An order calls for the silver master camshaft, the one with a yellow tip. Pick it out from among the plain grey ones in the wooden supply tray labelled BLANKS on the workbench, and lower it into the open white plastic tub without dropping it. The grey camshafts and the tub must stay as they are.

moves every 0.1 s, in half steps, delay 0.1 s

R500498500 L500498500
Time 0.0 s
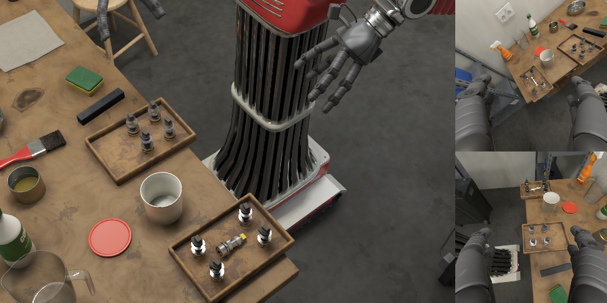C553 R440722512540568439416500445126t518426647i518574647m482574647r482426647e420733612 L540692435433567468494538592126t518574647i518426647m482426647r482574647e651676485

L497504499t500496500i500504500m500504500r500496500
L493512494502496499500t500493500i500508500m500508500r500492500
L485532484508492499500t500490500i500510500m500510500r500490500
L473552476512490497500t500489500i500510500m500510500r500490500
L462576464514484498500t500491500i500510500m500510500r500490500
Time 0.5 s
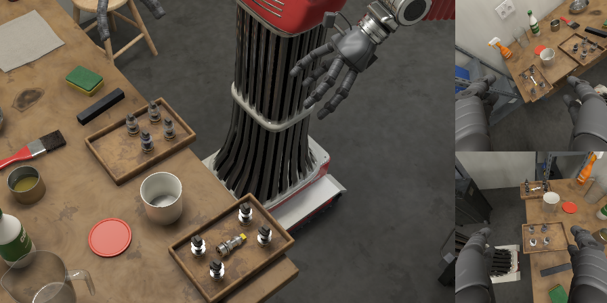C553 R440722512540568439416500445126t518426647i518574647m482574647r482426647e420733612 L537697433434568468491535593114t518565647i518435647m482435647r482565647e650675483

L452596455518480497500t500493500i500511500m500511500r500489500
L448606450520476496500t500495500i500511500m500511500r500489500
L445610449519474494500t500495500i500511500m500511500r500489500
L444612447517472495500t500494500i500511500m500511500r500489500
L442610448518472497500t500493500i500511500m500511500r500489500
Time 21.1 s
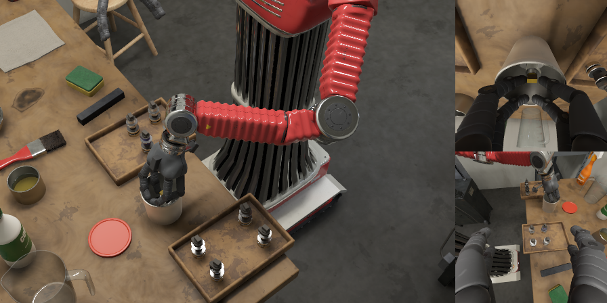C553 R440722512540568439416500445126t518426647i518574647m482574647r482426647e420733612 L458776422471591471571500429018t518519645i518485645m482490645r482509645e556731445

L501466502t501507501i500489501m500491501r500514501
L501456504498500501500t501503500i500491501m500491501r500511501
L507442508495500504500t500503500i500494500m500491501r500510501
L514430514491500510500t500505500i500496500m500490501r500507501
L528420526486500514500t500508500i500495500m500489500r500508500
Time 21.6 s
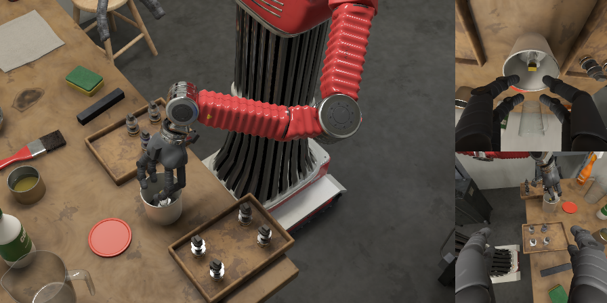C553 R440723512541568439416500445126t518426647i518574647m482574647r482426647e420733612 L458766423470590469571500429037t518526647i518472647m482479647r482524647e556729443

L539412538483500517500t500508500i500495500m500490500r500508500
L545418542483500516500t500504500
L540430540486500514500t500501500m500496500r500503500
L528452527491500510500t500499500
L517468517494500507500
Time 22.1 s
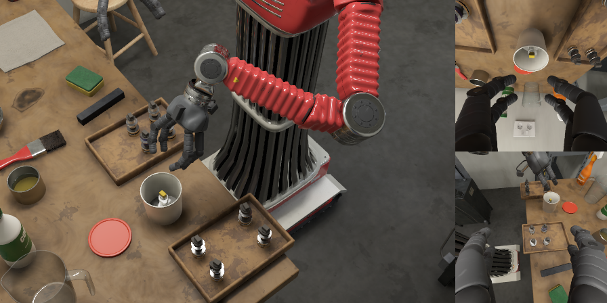C553 R440722512541568439416500445126t518426647i518574647m482574647r482426647e420733612 L467746432458580458570500429050t519534647i518467647m482468647r482533647e567725440

L507486508
L503494503
hold
hold
hold
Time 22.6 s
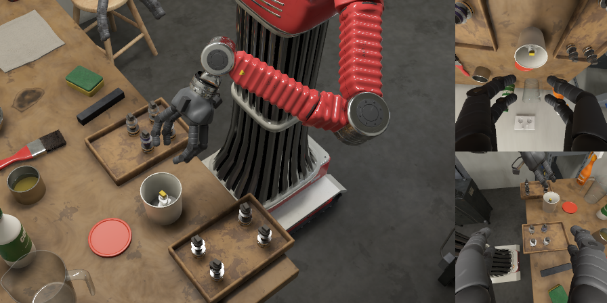C553 R440722512541568439416500445126t518426647i518574647m482574647r482426647e420733612 L469744433457579456571500429050t519533647i518467647m482467647r482533647e570724440

hold
hold
hold
hold
hold
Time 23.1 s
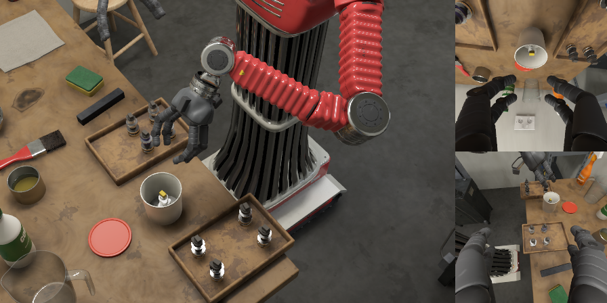C553 R440722512541568439416500445126t518426647i518574647m482574647r482426647e420733612 L469744433457579456571500429050t519533647i518467647m482467647r482533647e570724440

done
